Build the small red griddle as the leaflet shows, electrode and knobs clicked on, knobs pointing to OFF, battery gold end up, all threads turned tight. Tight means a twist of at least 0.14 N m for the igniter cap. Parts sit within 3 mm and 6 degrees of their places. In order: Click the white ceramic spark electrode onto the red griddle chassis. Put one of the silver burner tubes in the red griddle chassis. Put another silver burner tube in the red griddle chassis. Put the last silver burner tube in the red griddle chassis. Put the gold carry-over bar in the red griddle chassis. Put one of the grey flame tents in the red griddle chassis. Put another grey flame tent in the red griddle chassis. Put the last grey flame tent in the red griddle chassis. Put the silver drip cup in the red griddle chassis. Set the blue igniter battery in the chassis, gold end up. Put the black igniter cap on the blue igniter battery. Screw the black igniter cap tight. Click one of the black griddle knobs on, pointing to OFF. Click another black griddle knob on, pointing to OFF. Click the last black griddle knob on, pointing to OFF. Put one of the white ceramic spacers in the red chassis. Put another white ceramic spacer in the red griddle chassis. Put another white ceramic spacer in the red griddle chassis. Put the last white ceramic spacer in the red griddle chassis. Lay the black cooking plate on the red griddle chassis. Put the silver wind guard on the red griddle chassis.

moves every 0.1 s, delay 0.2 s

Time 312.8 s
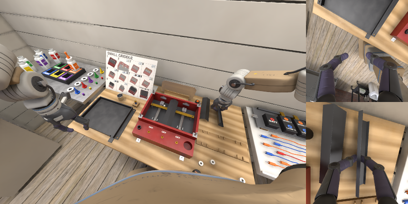C551 R611641350520596521595486472000t500495645i500506645e618541296 L422599296500600500599500516044t500531646i500470647e384504266

R504494491506502520500
R504495490506502519500
R504495490506501519500
R503495490507501519500
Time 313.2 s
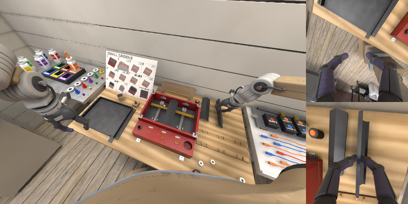C551 R612639347495596529594515469000t500495645i500506645e630541283 L422599296500600500599500516044t500531646i500470647e383504266

R504497490507502519500
R504498490507502519500
R504499491507502519500
R504500492507501519500
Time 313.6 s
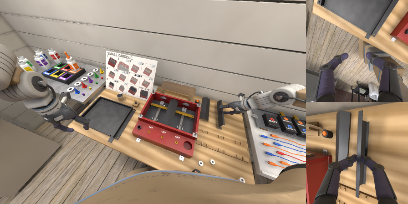C551 R613638344471588538586541470000t500495645i500506645e636542272 L422599296500600500599500516044t500531646i500470647e383504266

R504502492507501519500
R504502493507502519500
R504502494508502519500
R503502495508502518500
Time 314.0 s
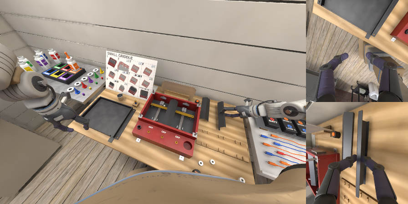C551 R614639342450573546571565473000t500495645i500506645e637546268 L422599296500600500599500516044t500531646i500470647e383504266

R501501496505501511500
R499499497502500505500
hold
hold
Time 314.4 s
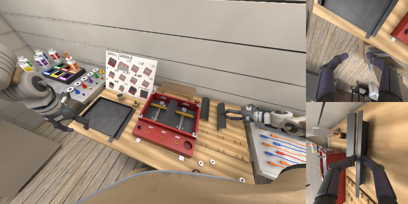C551 R615640340440561551559578477000t500495645i500506645e635553269 L421599296500600500599500516044t500531646i500470647e383504266

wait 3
R499497500
R498497500
hold
hold
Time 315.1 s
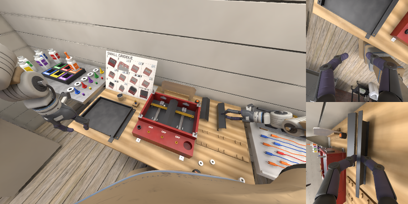C551 R615640341439561551558578477000t500495645i500507645e635553269 L422599296500600500599500516044t500531646i500470647e383504266

hold
R498498500500500498500
R497499500499500497500t500525484i500464474
R498498499499500497500t500509496i500486494
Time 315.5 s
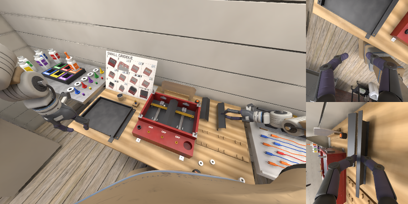C551 R615640341440561552559577477000t500495645i500507645e635552269 L422599296500600500599500516044t500531646i500470647e383504266

R499498498t500499500i500501500
Rt500497500i500503500
Rt500496500i500504500
Rt500494500i500506500
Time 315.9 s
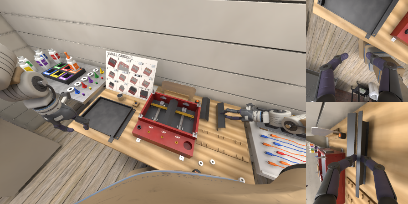C551 R614640341442563551561575476001t500491645i500509646e636551269 L422599296500600500599500516044t500531646i500470647e383504266

Rt500494501
hold
Ri500501501
hold
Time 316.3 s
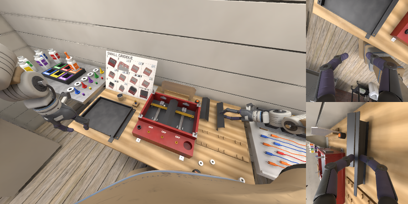C551 R614640341442563551561575476012t500485646i500514646e636551269 L422599296500600500599500516044t500531646i500470647e383504266

hold
hold
R500499499
hold
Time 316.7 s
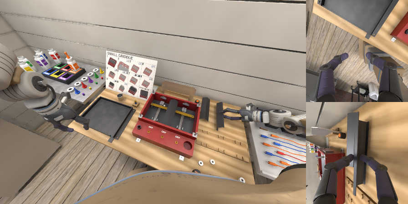C551 R614640341442563551561575476013t500485646i500514647e636551269 L422599296500600500599500516044t500531646i500470647e383504266

R500500499
hold
hold
hold
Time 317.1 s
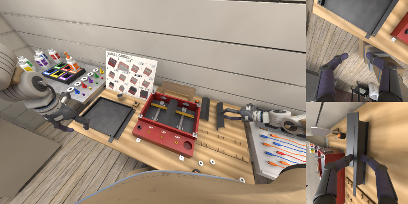C551 R615640341442563551561575476013t500485646i500514647e635552269 L422599296500600500599500516044t500531646i500470647e383504266

R501497498497500493500t500498500i500502500
R503496498494500486500t500497500i500504500
R503494498493500481500
R501495497492500481500t500497500i500504500
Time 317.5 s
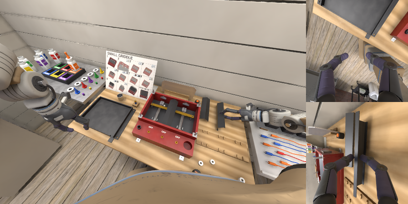C551 R616640341450572548570567473017t500482646i500516647e637547268 L422599296500600500599500516044t500531646i500470647e383504266

R500495497492499480500
R501495497492499481500t500497500i500503500
R501495498492499481500
R500495499492500481500t500497500i500503500
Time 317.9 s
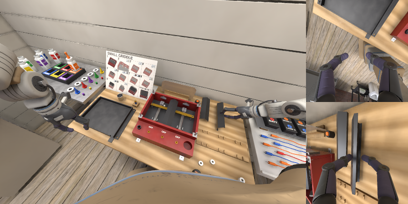C551 R617639340471587539584543468024t500479646i500520647e638542267 L422599296500600500599500516044t500531646i500470647e383504266

R499495499492500480500i500503500e492493521
R500494498492500481500t500497500i500504500
R500494499492500481500
R500495498492500482500t500497500i500503500
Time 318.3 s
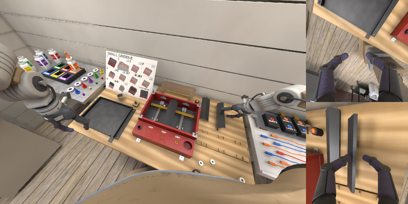C551 R618638340493595531592519465030t500476646i500523647e635540274 L422599296500600500599500516044t500531646i500470647e383504266

R503496498495500488500
R507498496t500496500i500504500
R510500494
R511500494t500496500i500504500
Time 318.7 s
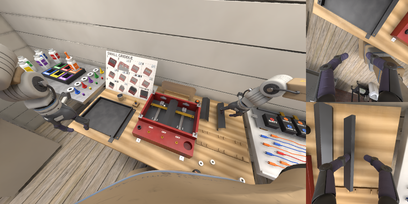C551 R621637338509597524594500465038t500472646i500527647e632539279 L422599296500600500599500516044t500531646i500470647e384504266

R511501494
R509501495t500495500i500505500
R505500496t500489500i500512500
R501499498
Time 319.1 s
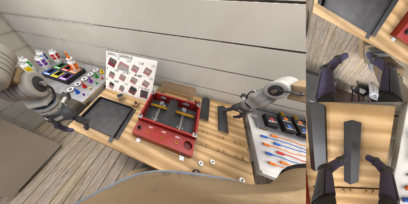C551 R625638337509597524593500464045t500469646i500530647e633539277 L422599296500600500599500516044t500531646i500470647e383504266

hold
hold
hold
hold
